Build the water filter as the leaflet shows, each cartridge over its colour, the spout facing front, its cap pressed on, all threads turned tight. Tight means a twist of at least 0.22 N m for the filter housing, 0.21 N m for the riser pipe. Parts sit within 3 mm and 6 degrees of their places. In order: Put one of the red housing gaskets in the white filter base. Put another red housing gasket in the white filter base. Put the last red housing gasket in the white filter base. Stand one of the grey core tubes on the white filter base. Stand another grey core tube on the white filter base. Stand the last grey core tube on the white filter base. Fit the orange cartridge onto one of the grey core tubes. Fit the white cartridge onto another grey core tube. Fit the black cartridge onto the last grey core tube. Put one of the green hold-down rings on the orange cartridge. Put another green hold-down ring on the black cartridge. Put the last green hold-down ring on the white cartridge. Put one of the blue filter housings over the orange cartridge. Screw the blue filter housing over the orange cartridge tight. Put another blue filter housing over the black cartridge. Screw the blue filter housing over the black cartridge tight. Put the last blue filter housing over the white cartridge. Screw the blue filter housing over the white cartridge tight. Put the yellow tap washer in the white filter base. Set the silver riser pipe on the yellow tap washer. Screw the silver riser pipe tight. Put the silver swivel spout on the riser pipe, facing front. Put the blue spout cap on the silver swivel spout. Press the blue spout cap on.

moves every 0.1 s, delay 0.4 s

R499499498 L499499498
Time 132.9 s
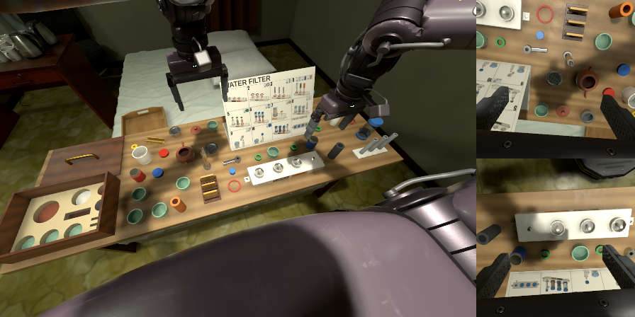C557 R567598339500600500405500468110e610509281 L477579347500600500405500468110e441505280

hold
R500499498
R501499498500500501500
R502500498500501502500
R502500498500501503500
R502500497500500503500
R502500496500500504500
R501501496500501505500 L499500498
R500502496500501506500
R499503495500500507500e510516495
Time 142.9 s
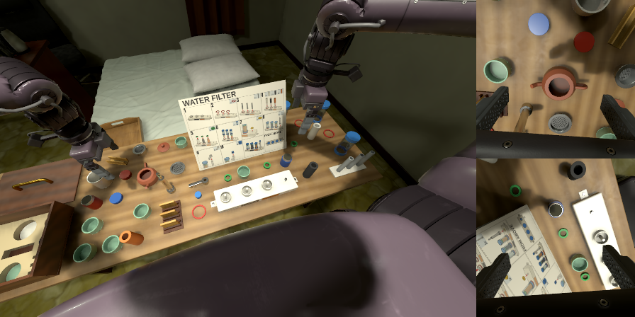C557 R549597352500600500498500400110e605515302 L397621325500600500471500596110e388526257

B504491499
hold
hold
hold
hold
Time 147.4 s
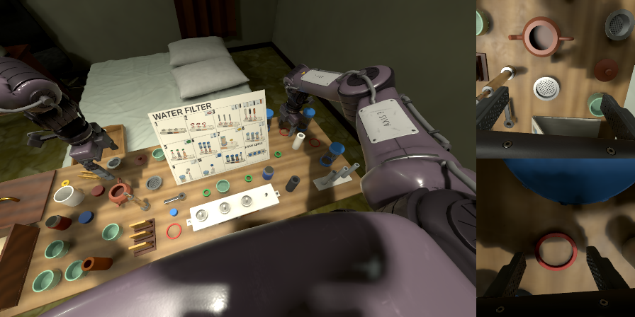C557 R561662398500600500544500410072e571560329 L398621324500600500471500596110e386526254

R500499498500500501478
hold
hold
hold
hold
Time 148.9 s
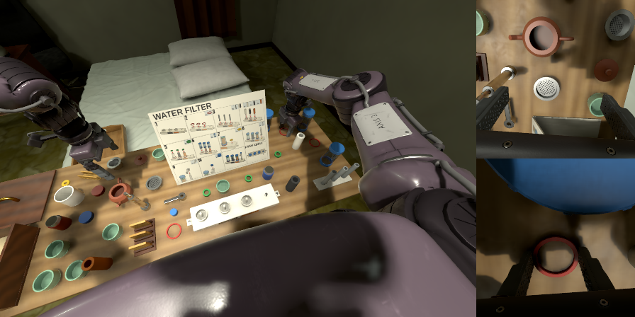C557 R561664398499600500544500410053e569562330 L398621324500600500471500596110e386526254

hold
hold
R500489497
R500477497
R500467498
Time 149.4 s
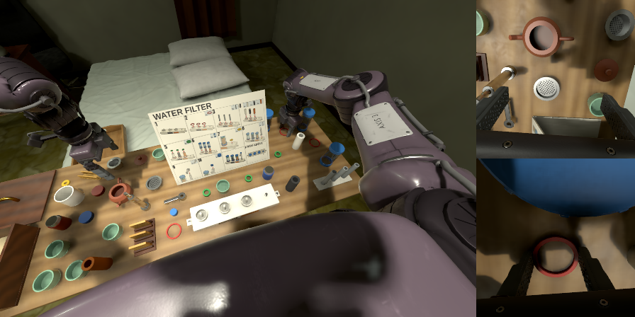C557 R561664398499600500544500410053e570561330 L398621324500600500471500596110e386526254

R499463495
R494462483500501499500
R488464469
R485466461500501500500e531477485
R482469459
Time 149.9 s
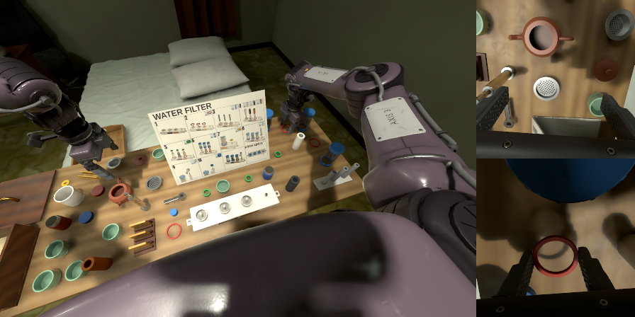C557 R561654398499600500545500410053e576553329 L398621324500600500471500596110e385526254

R480474457499502500500
R478477457
R477479457499502500500e511489491
R476481456e506486493
R474488455499501500500e503491496
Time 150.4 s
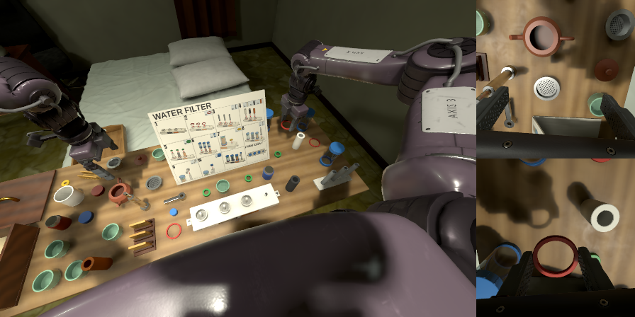C557 R553635381500600501543501410053e593542320 L398620324500600500471500596110e385526255

R473498454499502500500e499498500
R472506455
R471510456499501501500
R470511457499502501500
R469511458500502500500
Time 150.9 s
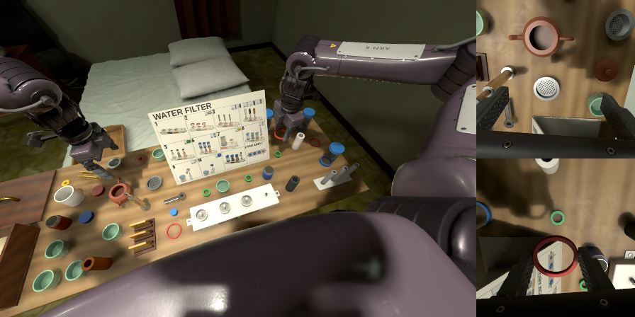C557 R541627357500600501540500408053e598537316 L398621325500600500471500596110e386526255

R468511458500501500500e475501516
R468511459500501500500e470501517
R467511461500502500500e466503518
R466512461e460506518
R465511462499502501500e457507516
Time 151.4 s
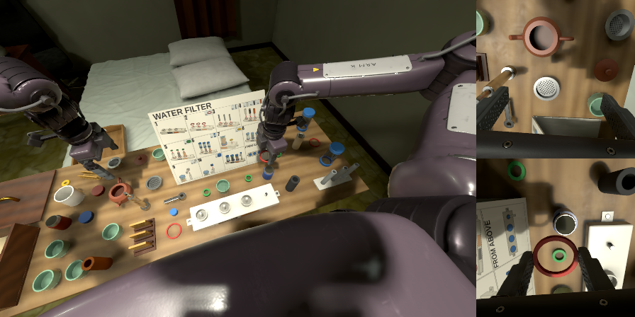C557 R524632334500600500537500407053e591539321 L398621325500600500471500596110e386526255

R465511462e452509513
R465511463500501500500
R465511465500502500500
R470509471
R478506479
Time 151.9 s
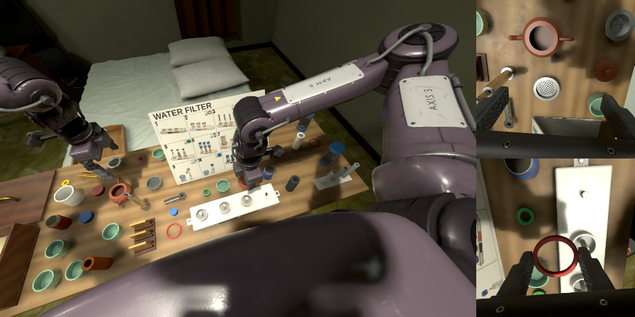C557 R506639312500600500534500406053e568542330 L398621325500600500471500596110e386526255

R489503489
R498501496
hold
hold
R501499500
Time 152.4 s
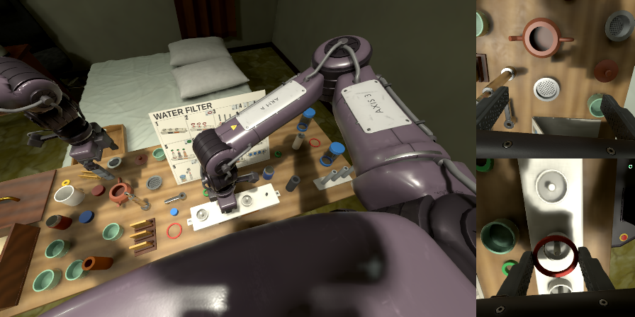C557 R491644298501600500532500405053e549547332 L398621325500600500471500596110e386526255

hold
R501499500
R502499502
hold
hold
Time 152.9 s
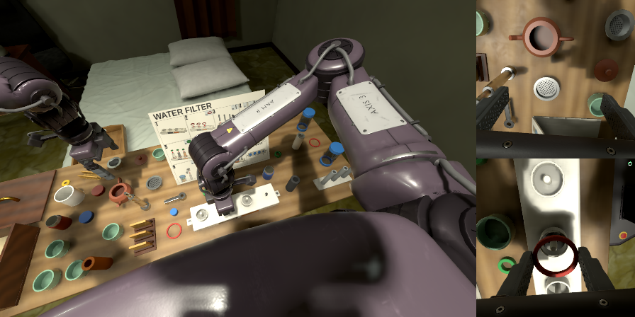C557 R490644297500600500532500405053e548547332 L398621325500600500471500596110e386526255

hold
R501512499
R501523499
R501520499
R501511499501499501500e497504501
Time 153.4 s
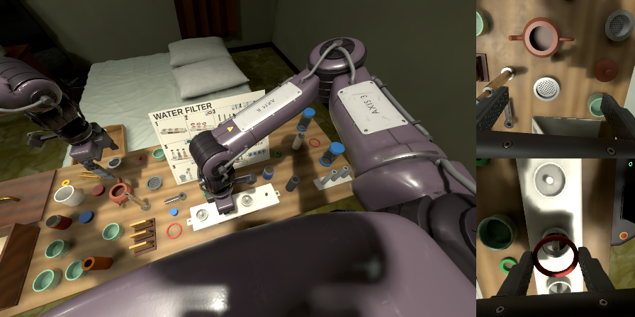C557 R490644298500600500532500405053e548547332 L398621325500600500471500596110e386526255

R501505499501493501500e497498500
R501503499500485500500
R501502499500482500500
R501501500500482500500
R501502500500482500500
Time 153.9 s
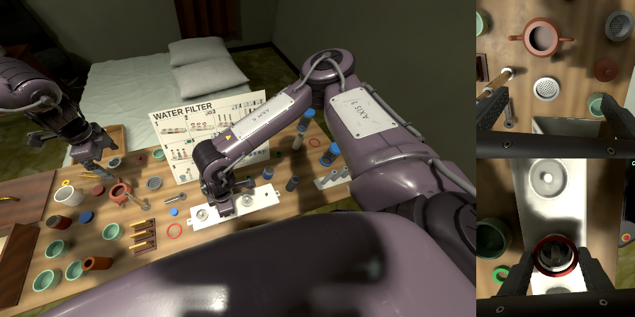C557 R490652297500600500534500406053e546551332 L398621325500600500471500596110e386526255

R501503500500483500500
R501507499500490500500
R501511499
R501508499
hold
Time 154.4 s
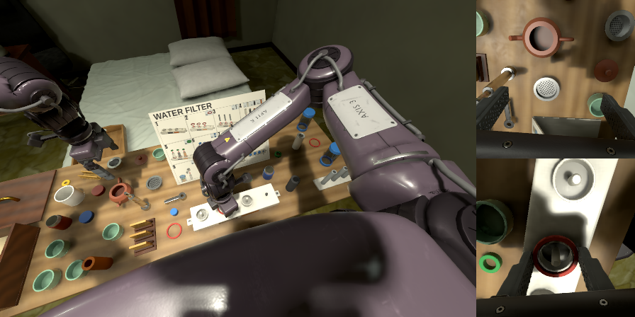C557 R490654298500600500563500423053e545550332 L398621325500600500471500596110e386526255

hold
R501501499500500500513
R501499499
R501488499
R504476500
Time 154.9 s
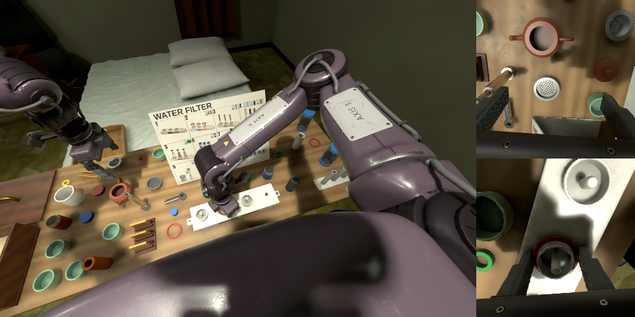C557 R490657298500600500568500426053e544552332 L398621325500600500471500596110e386526255

R517472506500503500500e523480501 L502498499
R531473513500507501500e542478500
R541475517500509501500e555480497
R546477518500509500500
R548482520500509499500
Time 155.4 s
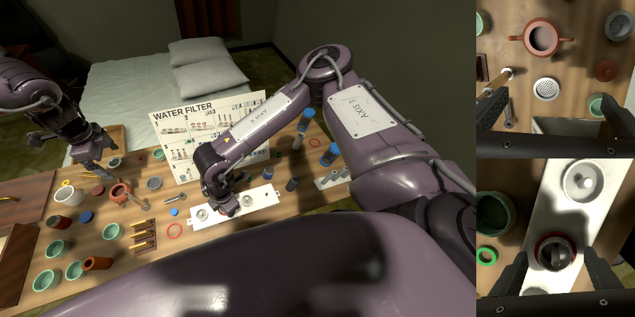C557 R491650298500600500567500426066e549547332 L398621325500600500471500596110e386526255

R549488520500510499500
R549492521500511500500
R550495521500511500500e559502468
R550497521500510500500e553505464
R548499520500510500500e546510463
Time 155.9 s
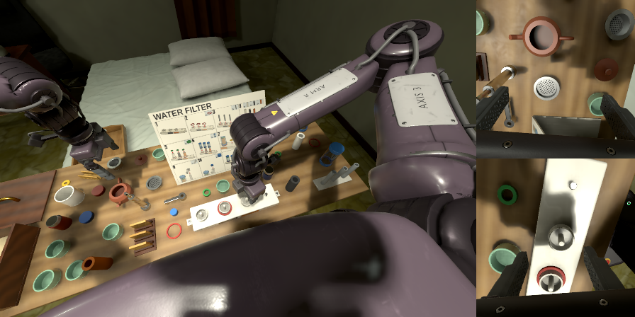C557 R514639308500600500554500416066e582540326 L398621325500600500471500596110e386526255

R541501517500509499500e535510469
R531501512500507499500
R516500507
hold
hold
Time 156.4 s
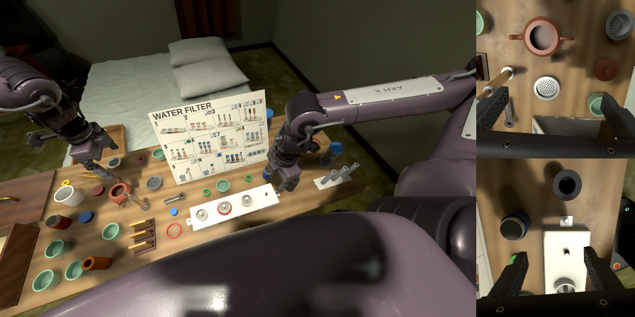C557 R540637320499600500536500407066e610543307 L398621325500600500471500596110e385526255

hold
hold
hold
L500498498
R500500498
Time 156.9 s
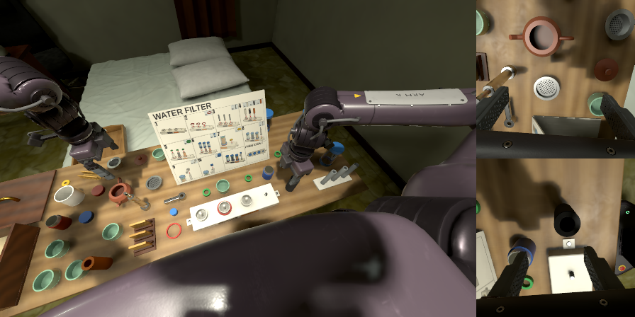C557 R546637323500600500532500405066e613545303 L398621325500600500471500596110e386526255

L500499498
hold
hold
R500499499 L501499499
R500494499e498494502 L501494499e501495503
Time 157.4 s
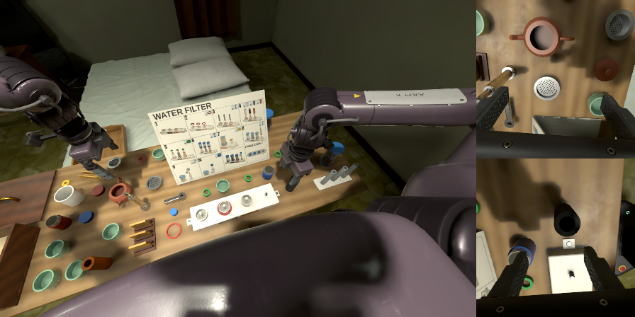C557 R546637323500600500532500405066e613545303 L398620325500600500471500596110e385526255

R500486499e498485502 L500486499e501487503
R500479499e498479502 L500479499e501481503
R500476499e498477502 L500476498e501478502
R500476499e498477502 L500476499e502478502
R500480499e498480502 L500480499e502481503
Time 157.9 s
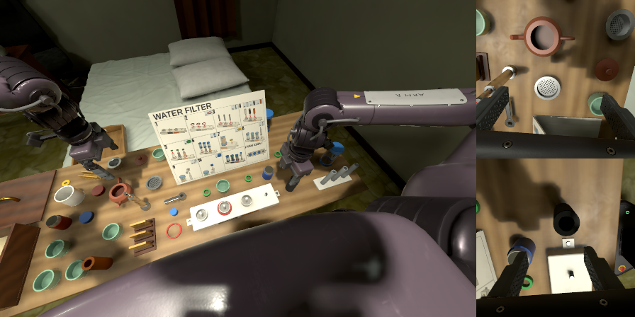C557 R546637323500600500532500405066e613544303 L398620324500600500471500596110e385525255

R500487499e498485503 L500488499e501487504
L500496499
hold
hold
hold
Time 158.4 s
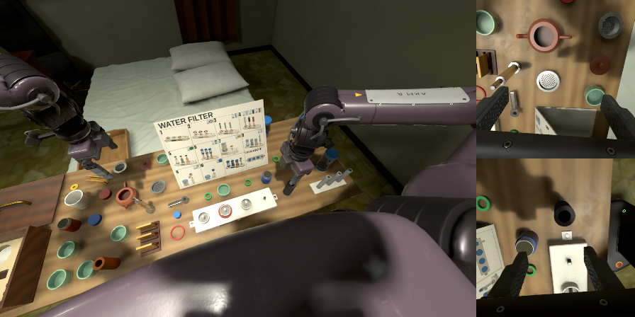C557 R546636323500600500532500405066e613544303 L398619325500600500471500596110e386525255

hold
R507502506501504500500 L509504495500498500500
R515505516501508500506 L518511491500496500462
R524509526500512500500 L528518486500493500500
R530511534500516500500 L535523482500491500500
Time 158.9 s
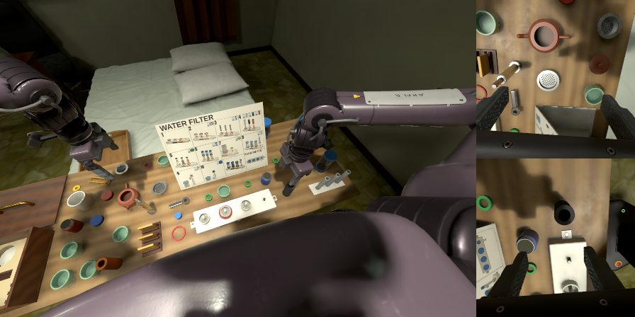C557 R546637323500600500532500405066e613545303 L398621324500600500471500596110e385526255

R533512537500517500500 L538526478500490500500
R533512537500517500500 L537526475500489499500e500511506
R532512537501517500500 L535526473500489499500
R532512537501517500500 L533526471500489500500
R532512537501517499500 L531527468500489500500
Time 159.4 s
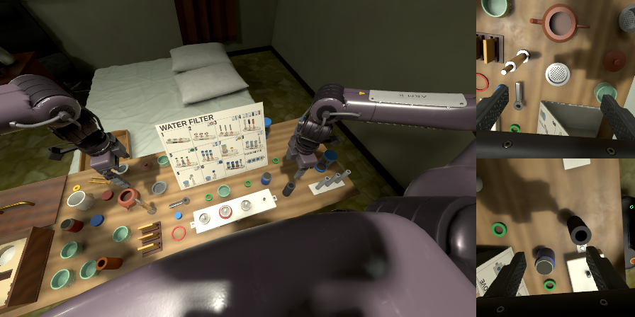C557 R557642336500600500511500401072e616548299 L411630318500600500460500592103e384531256

R532512537500517499500 L529527466500490500500e497525504
R532514537500517500500 L526526465500490499500
R531516536501517500500 L523526464500489499500
R530518535501517500500 L521526462500489500500
R529519533501516500500 L519525461500490500500
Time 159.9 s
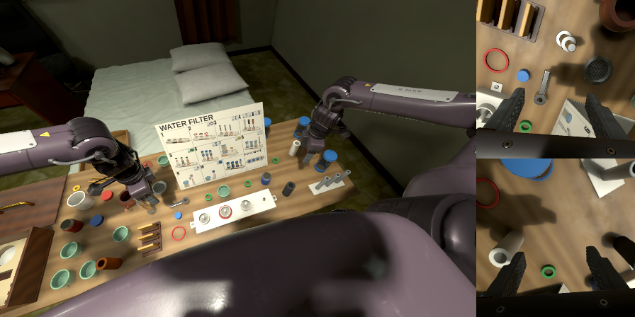C557 R575649357500600500479500402072e613549303 L430645303500600500442500582072e383540259

R525516528501513499500 L515521467500492500500
R518511520501509499500 L510515475500495500500
R509505510501505500500 L504508486500497499500
hold
hold
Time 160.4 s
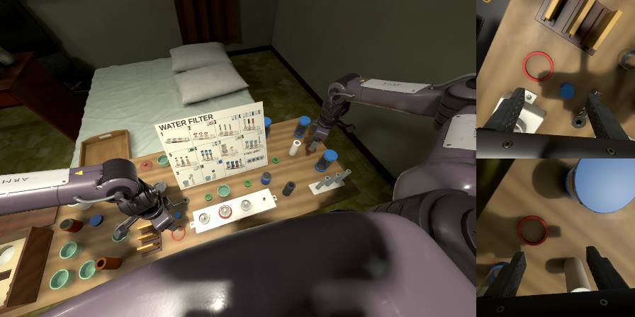C557 R592659377500600500450500414072e603553313 L442658283500600500427500569072e383551260

L500499499
hold
hold
R499499499 L499500500
hold
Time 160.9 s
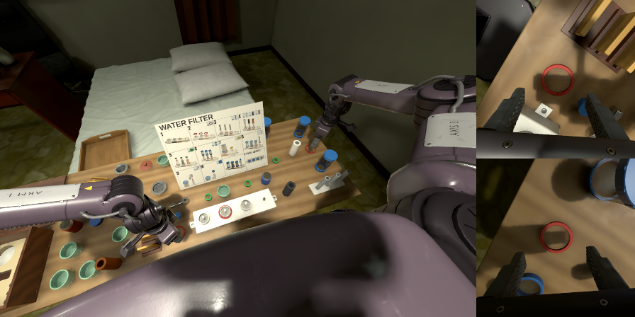C557 R595661381500600501444500417072e601555315 L444662278501600500425501566072e383554260

L499500499
hold
L499500499
hold
L499506499
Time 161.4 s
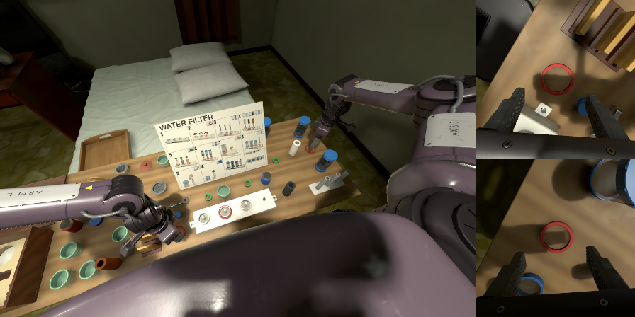C557 R595661381500600501444500417072e601555315 L444662279501600500425501566072e383554260

L499517500501500501500e502515502
L498525500e502524499
L499527499e502524498
L499523499
L500515499
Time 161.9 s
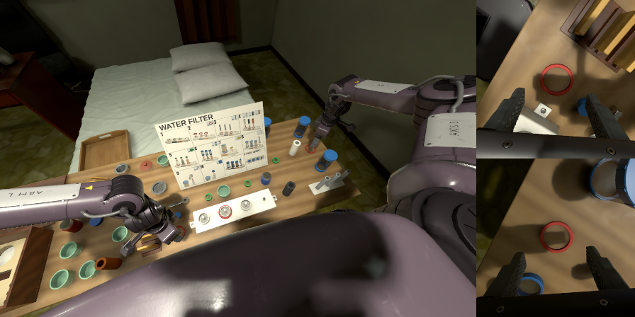C557 R595661381500600501444500417072e601554315 L444664279500600500425500566072e383557260

L499509499
L500507499
L500506498
hold
hold
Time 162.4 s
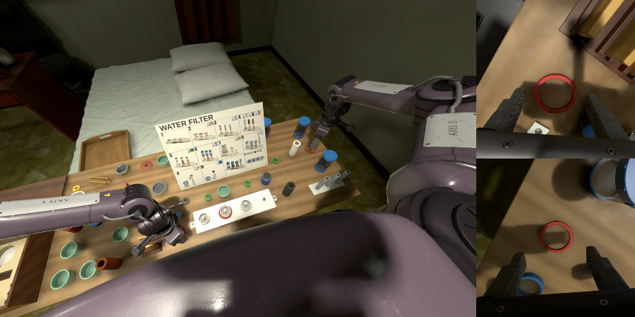C557 R595662381500600501444500417072e601555315 L444676279500600500425500566072e384565260

L499500500500500500478
hold
hold
hold
hold
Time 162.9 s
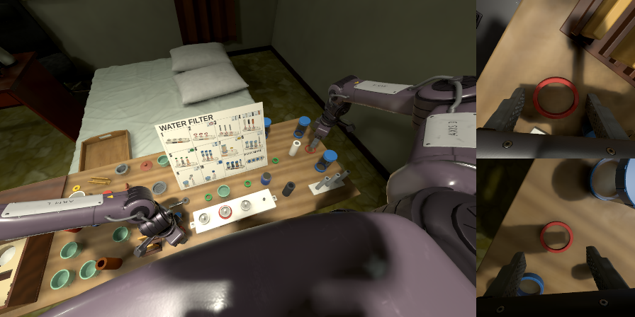C557 R595662381500600501444500417072e601555315 L444678279500600500425500566072e384566260

hold
hold
L500500498500500500495
hold
hold
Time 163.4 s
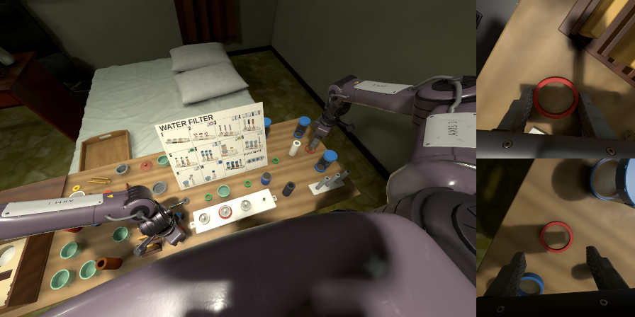C557 R595662381500600501444500417072e601555315 L443678279500600500425500566053e385566260

hold
hold
L500489499
L500478499
L499468499
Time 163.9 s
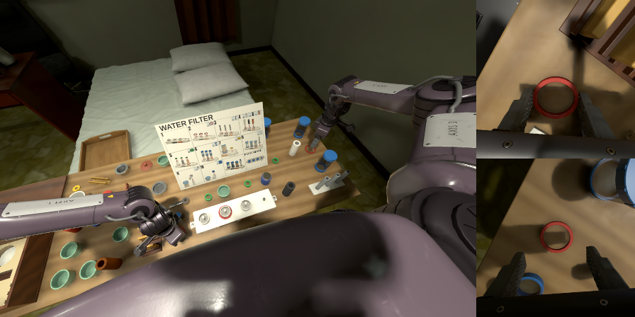C557 R595662381500600501444500417072e601555315 L444678279500600500425500566053e385566260

L501464500500502500500e497479500
L517466507500511500500e510481519
L534472514500520500500e523487536
L544481519500526500500e536494544
L545489520500527500500e539496542
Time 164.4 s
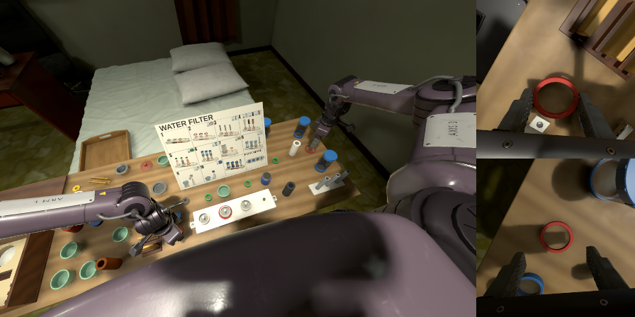C557 R595662381500600501444500417072e601555315 L444667279500600500425500566053e382559259

L538497516500523500500
L527503511500517500500
L514504505500509499500
hold
hold
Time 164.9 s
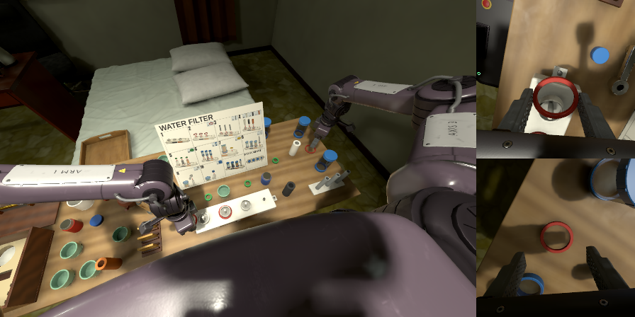C557 R595662381500600500444500417072e601555315 L463656288500600500457500591053e399555279

hold
L500500499
hold
L500506499
L500517499
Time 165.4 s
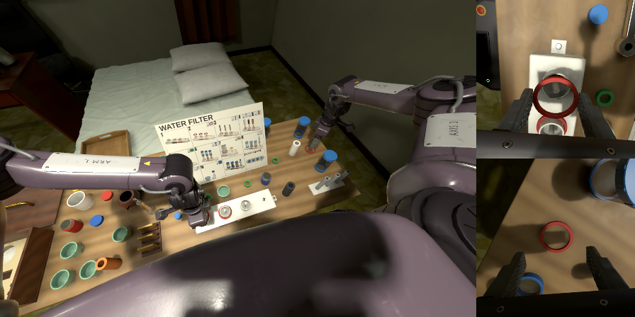C557 R595662381500600501444500417072e601555315 L469658291500600500468500595053e403557281

L500521499
L500515499
L500508499501504500500
L500504499501511500500
L499503499500516500500e506495504
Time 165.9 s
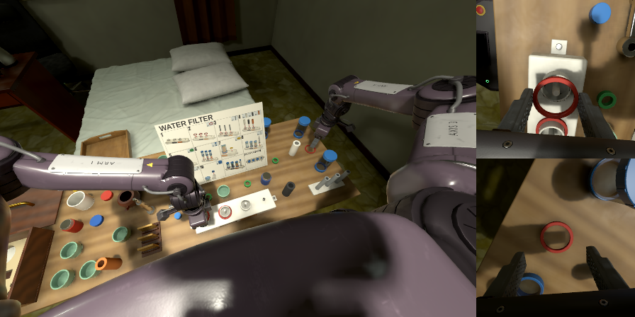C557 R595662381500600501444500417072e601555315 L469663291500600500468500595053e404560282

L499502499500518500500
L500501500500519500500
L499502499500518500500
L499505499500514500500
L500510499
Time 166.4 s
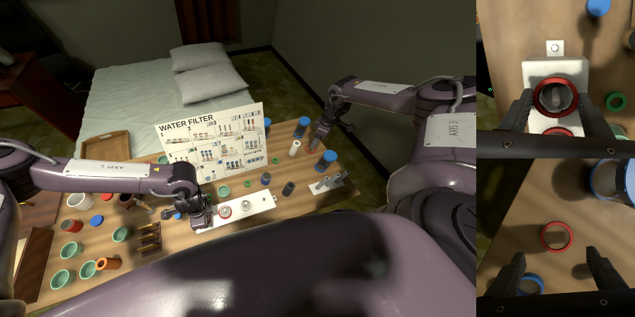C557 R595662381500600501444500417072e601555315 L469667291500600500486500599053e405560283

L500510499
L499505499
hold
hold
R499511498 L499501499500500500513
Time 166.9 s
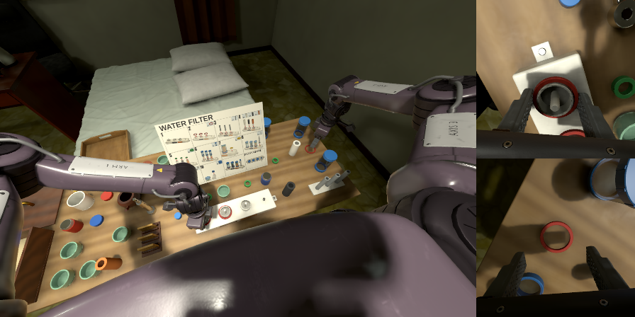C557 R595662381500600501444500417072e601555315 L469670291500600500509500600053e407561284

R500523497499500499500
R500528497
R499526499
R499518499
R499510498
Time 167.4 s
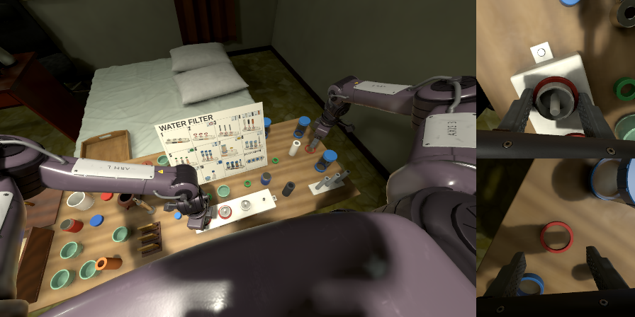C557 R595665381500600500444500417072e599557317 L469671291500600500510500600053e407561284

R500507498
R500506498
hold
hold
hold
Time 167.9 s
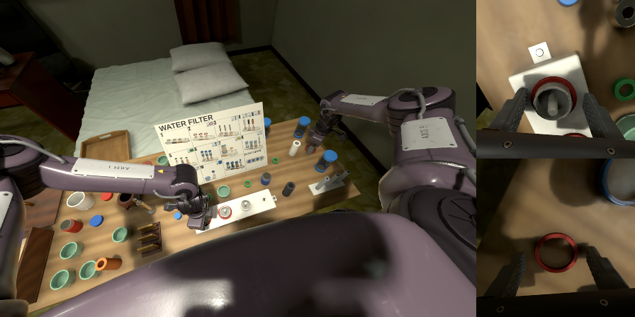C557 R595677381500600499444500417072e595563318 L469671291500600500509500600065e407561284

R499499498500500500478
hold
hold
hold
hold
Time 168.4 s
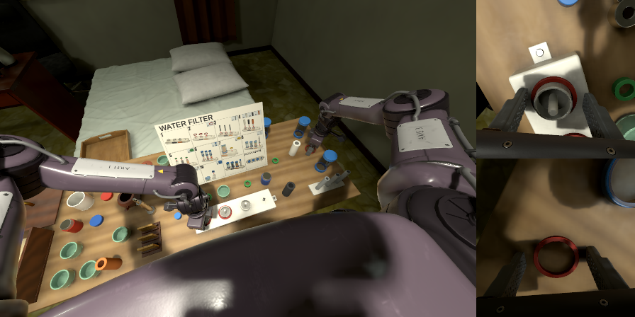C557 R595678381500600500444500417072e594564319 L469671291500600500509500600065e407561284

hold
hold
R500499498500500500495
hold
hold
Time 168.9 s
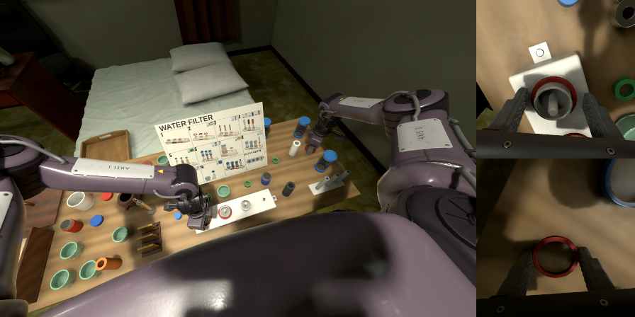C557 R595678381500600500444500417053e594564319 L469671291500600500509500600065e407561284

R499488499 L500488497
R499477499 L497476497
R500467499501500500500 L482472503
R498461496 L466474508e473474482
R488459489500497500500 L456473511
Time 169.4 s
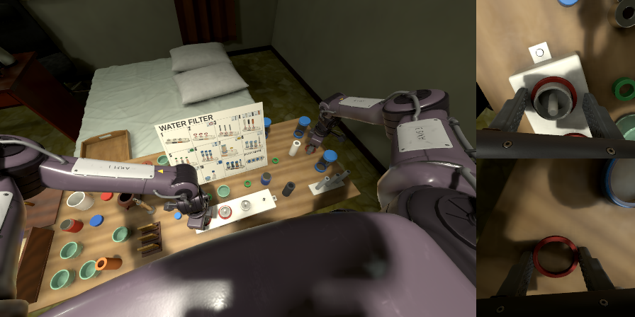C557 R595678380500600499444500417053e595563318 L469670291500600500509500600066e407560284

R477461480500493500500 L453473511
R471469473500491500500 L453472511
R467478469499490500500 L455473511
R464489467499489500500 L463477510
R462497466500488501500 L472483508
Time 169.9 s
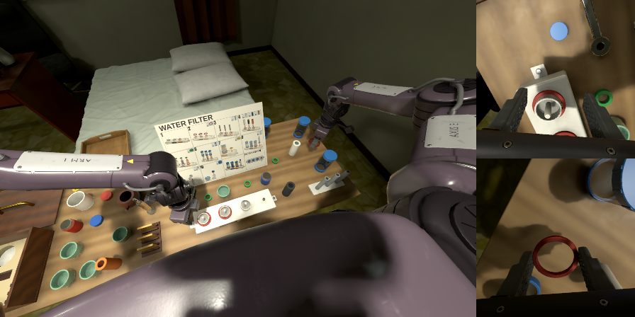C557 R592659378500600501447501415053e605553311 L454655295500600500509500600066e392547272

R461500465500488501500 L485491504
R461501464499489500500e499498502 L495497500
R460502465499489500500e495497506
R460503465500488500500e492499509
R461503465500488500500
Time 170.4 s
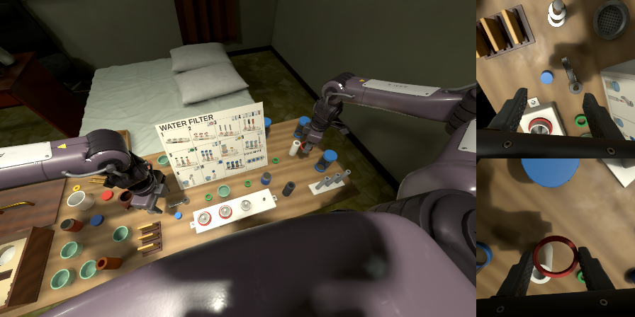C557 R573651361500600501466501406053e612551305 L434643301500600500509500600066e383540259

R461503465500488500500
R461503464500488501500
R461504464499488501500
R461503465499488500500e473502523
R461503466500489500500e469501525 Le503497503
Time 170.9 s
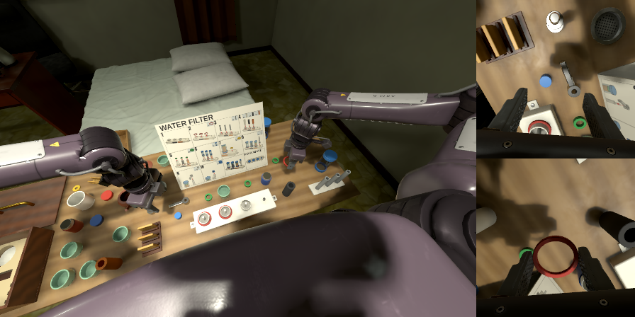C557 R552653342501600500488500401053e608551309 L434643301500600500509500600066e383540259

R461503466500489500500e466503525
R462504464500488500500e461506524
R461504464500488500500e457509523
R462503466500488501500e456509519
R469503472500490501500e460506514
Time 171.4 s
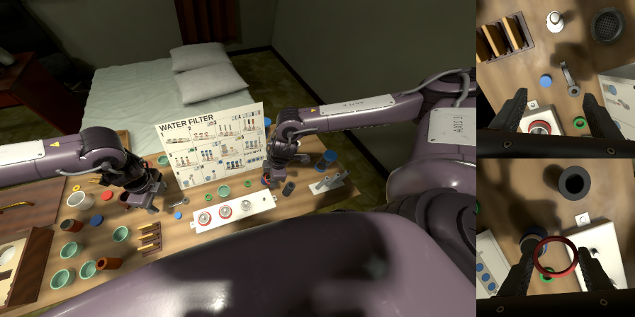C557 R531655323500600500510500400053e594552321 L434643301500600500509500600066e384539259

R478504479500493500500e467507509 L500500499
R489502489
R497500496
hold
hold
